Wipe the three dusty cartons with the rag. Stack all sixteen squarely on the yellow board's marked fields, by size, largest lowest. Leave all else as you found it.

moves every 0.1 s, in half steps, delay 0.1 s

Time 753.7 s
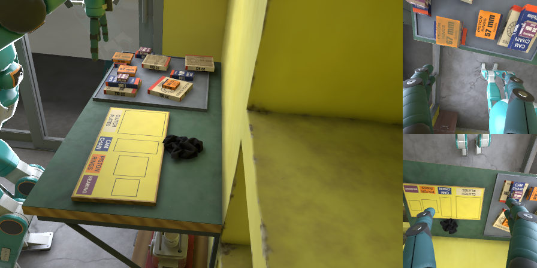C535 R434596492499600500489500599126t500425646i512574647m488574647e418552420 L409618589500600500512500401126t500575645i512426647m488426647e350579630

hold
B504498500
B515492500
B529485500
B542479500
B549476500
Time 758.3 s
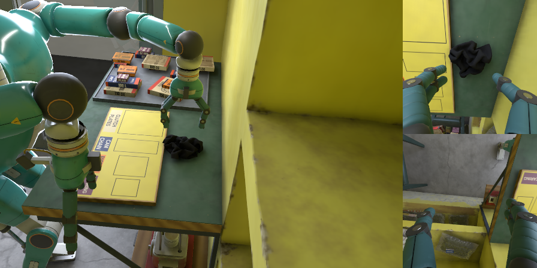C535 R456622359499600500489500599126t500425646i512574647m488574647e385580345 L500636460500600500600500500085t500551645i512450647m488450647e448585513

L500500500
hold
hold
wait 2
L502514504t500493500i500504500m500504500
L500532508
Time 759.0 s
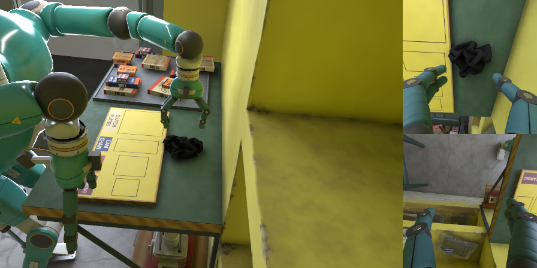C535 R456622360499600500489500599126t500425646i512574647m488574647e385580345 L500637460500600500600500500083t500550645i512450647m488450647e448586514

L499552513i500504500m500504500
L500562514t500498500i500505500m500505500
L500566508
L500558503t500505500i500500499m500500499
L499542499t500495500i500505500m500505500
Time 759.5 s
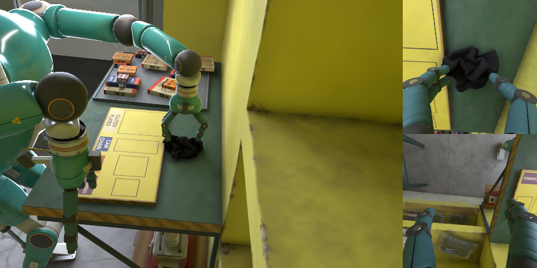C535 R456622360499600500489500599126t500425646i512574647m488574647e385580345 L500653463500600500600500500072t500545645i512456647m488456647e451594519

L500526500t500488499i500510499m500510499
L500514500t500484498i500513499m500513499
Lt500487499i500511499m500511499
L500500500i500508500m500508500
Li500506500m500506500
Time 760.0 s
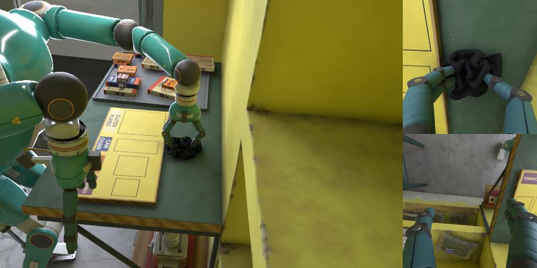C535 R456622360499600500489500599126t500425646i512574647m488574647e385580345 L500656463500600500600500500044t500530644i512469646m488469646e451596519

hold
Lt500498500i500504500m500504500
Lt500489498i500510499m500510499
Lt500479494i500517496m500517496
Lt500473489i500522493m500522493
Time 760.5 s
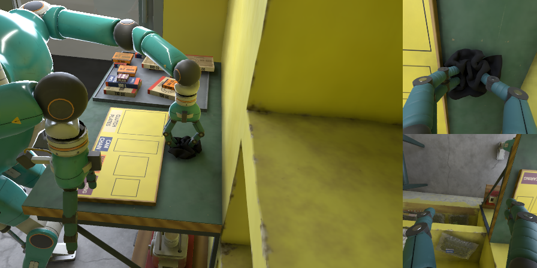C535 R456622360499600500489500599126t500425646i512574647m488574647e385580345 L500656463500600500600500500024t500520643i512479645m488479645e451596519

Lt500477490i500520493m500520493
Lt500485494i500515495m500515495
Lt500490497i500512497m500511497
L500488500t500489497i500512497m500512497
L500472500t500488495i500514495m500513495
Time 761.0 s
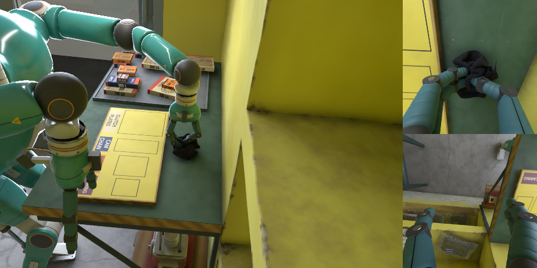C535 R456622360499600500489500599126t500425646i512574647m488574647e385580345 L500656463500600500600500500000t500505639i512491643m488492643e451595519

L495454511t500486493i500515494m500514494
L487442526t500485492i500516493m500515493
L475448550500498500500
L461464576501496501500m500515493
L455478592500494503500i500516493m500516493
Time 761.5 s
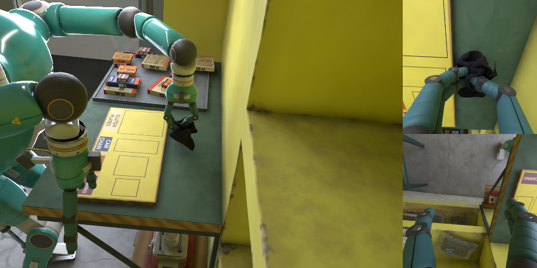C535 R456622360499600500489500599126t500425646i512574647m488574647e385580345 L496644471501600500600499501000t500505640i512492644m488492643e452589528

L452482595499494501500
L452482595t500484492
L452484595500496503500i500517492m500516492
L453486593502494504500t500483491
L453486593500494503500i500518491m500517491
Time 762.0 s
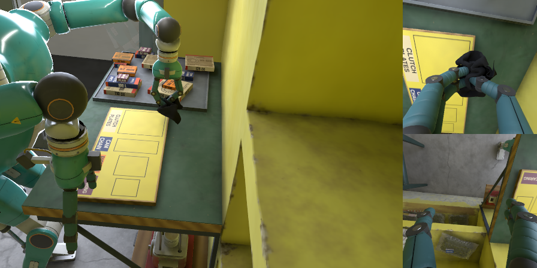C535 R456622360499600500489500599126t500425646i512574647m488574647e385581345 L482638499500600500600500506000t500505641i512492645m488493644e449584565

L452486595500496503500t500483490
L453484596501496501500
L453484593501494501500
L453486593e437484584
L453486593500496503500
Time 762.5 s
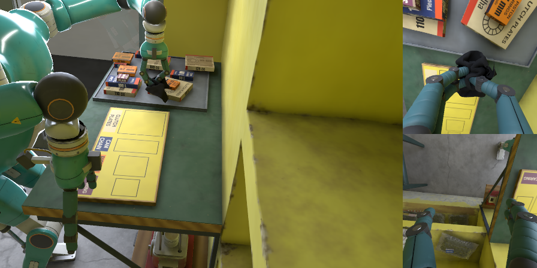C535 R456622360499600500489500599126t500425646i512574647m488574647e385580345 L469634524500600500599500511000t500505641i512492645m488493644e434582590

L453486593500494503500
L455488595500494500500
R500498500 L453488593500496500500
L452492595501496501500
L453498596501496501500
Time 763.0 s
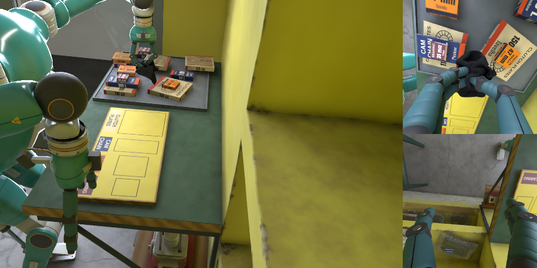C535 R456622360499600500489500599126t500425646i512574647m488574647e385580345 L456631550500600500599500515000t500505641i512492645m488493644e411579609

L455500595500494500500
L453500596500494500500
L452502595500496503500
L452506595500496503500
L453510593500494500500e397490507
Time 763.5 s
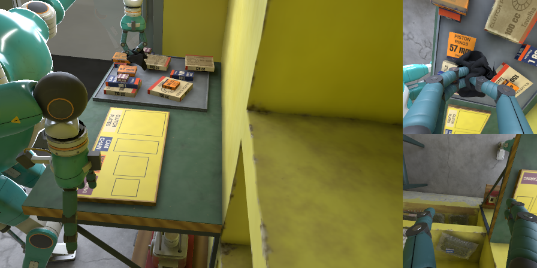C535 R456622360500600500489500599126t500425646i512574647m488574647e384580345 L443631576500600499598500520000t500505641i512492645m488493644e382575618

L453514593
L455518592500496500500
L455520595501494501500
L460520586
L465520572501496499500
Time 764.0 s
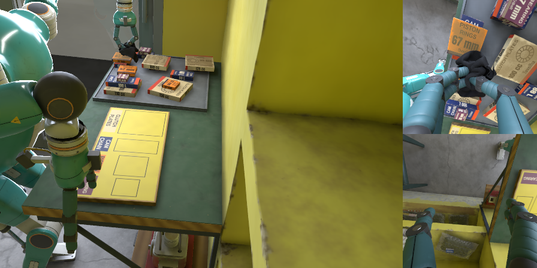C535 R456622360500600500489500599126t500425646i512574647m488574647e385581345 L431636601500600499597501524000t500505641i512492645m488493644e358573616

L473518552
L483514533m500517492
L492510517
L499504507501498501500
hold
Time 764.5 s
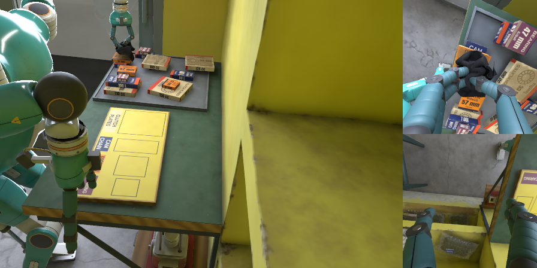C535 R456622360499600500489500599126t500425646i512574647m488574647e385581345 L427639609500600500597500526000t500505641i512492645m488493645e353572614

Lt500482490m500517491
hold
hold
Lm500518491
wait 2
L500510503
L500522506i500519491
L499532504
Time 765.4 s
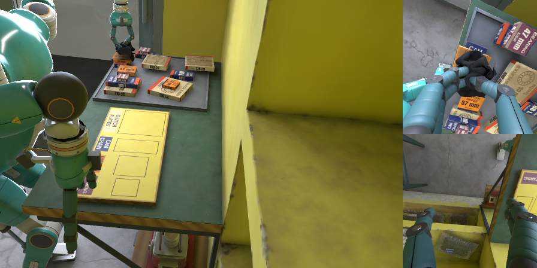C535 R456622360499600500489500599126t500425646i512574647m488574647e385581345 L427641609500600500597500526000t500505641i512492645m488493645e354572614

L500534503
L500526500
L500514500
L500506500
hold
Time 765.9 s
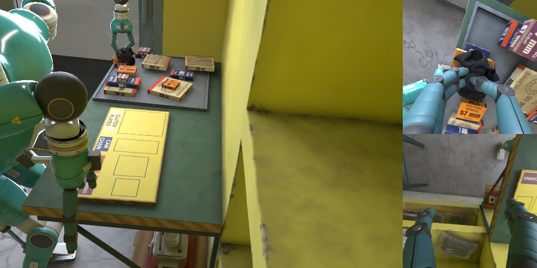C535 R456622360499600500489500599126t500425646i512574647m488574647e385581345 L427647610500600500597500526000t500505641i512492645m488493645e355572615

hold
hold
L499500501
L496502504
L492502509
L489502509
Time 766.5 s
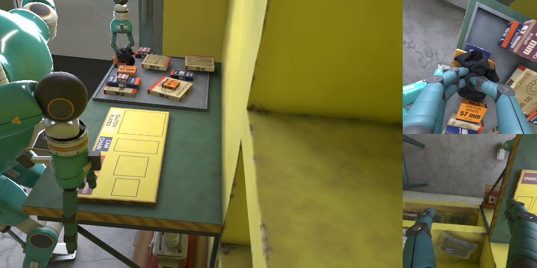C535 R456622360499600500489500599126t500425646i512574647m488574647e385581345 L426647610500600500597500526000t500505641i512492645m488493645e354572614

L490502502
L494502486
L501502479
L514502483
L522502494
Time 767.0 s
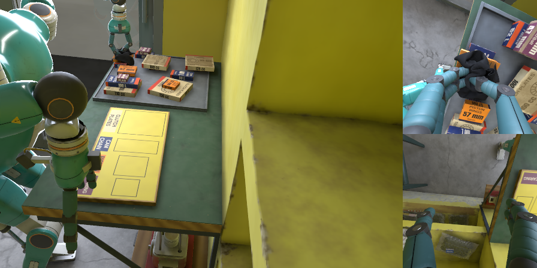C535 R456622360499600500489500599126t500425646i512574647m488574647e385581345 L425648609500600500597500526000t500505641i512492645m488493645e353571614

L522502509
L513502518
L501502520
L489504517
L479502511
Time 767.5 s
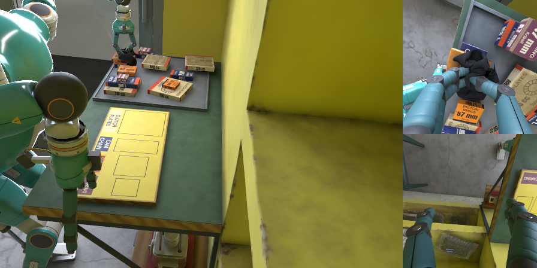C535 R456622360499600500489500599126t500425646i512574647m488574647e385581345 L428648611499600500597500526000t500505641i512492645m488493645e356572615

L476502505
L484502502
hold
hold
hold
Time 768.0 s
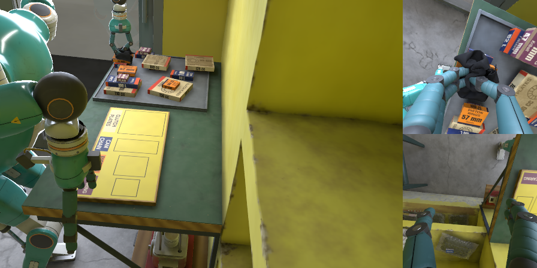C535 R456622360499600500489500599126t500425646i512574647m488574647e385581345 L425648612500600500597500526000t500505641i512492645m488493645e353571614

L483502515
L471504525
L476504499
L490502464
L498502443
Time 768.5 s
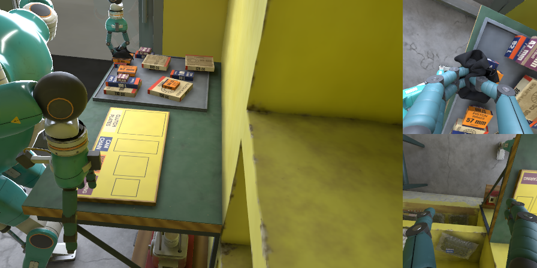C535 R456622360500600500489500599126t500425646i512574647m488574647e385581345 L421648612500600500597500526000t500505641i512492645m488493645e349570612

L503502445e504506504
L523502464
L545504484
L558504494
L558502502
